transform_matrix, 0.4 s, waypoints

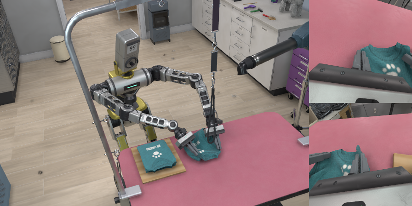R 710 121 951, 84 25 -47, 28 -96 0, 4. L 723 263 937, 73 -16 -67, -21 -98 0, 3. Base. Camera 1774 -573 2189, -75 33 -57, 45 89 -8
right matrix: 0.455 0.282 0.845 0.710 0.131 -0.960 0.249 0.121 0.881 -0.003 -0.473 0.951; gripper: 0.004
left matrix: 0.651 -0.213 0.729 0.723 -0.140 -0.977 -0.159 0.263 0.746 0.002 -0.666 0.937; gripper: 0.003
base: 0.000 0.000 0.000

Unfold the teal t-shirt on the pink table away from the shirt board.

right matrix: 0.454 0.282 0.846 0.712 0.132 -0.960 0.249 0.131 0.881 -0.001 -0.472 0.942; gripper: 0.000
left matrix: 0.654 -0.185 0.733 0.727 -0.122 -0.983 -0.139 0.280 0.746 0.001 -0.666 0.927; gripper: 0.004
